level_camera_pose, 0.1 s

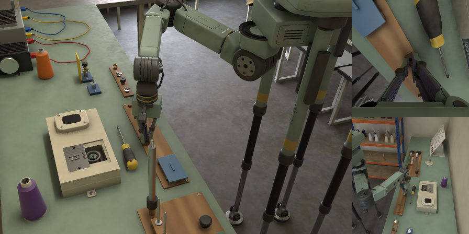R -61 794 921, 0 100 0, -99 0 14, 7. Base. Camera 1626, 2 61 79, 100 -4 0
R485698480500600500401500514007 B500500500

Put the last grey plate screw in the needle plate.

R484694480500600500401500513005
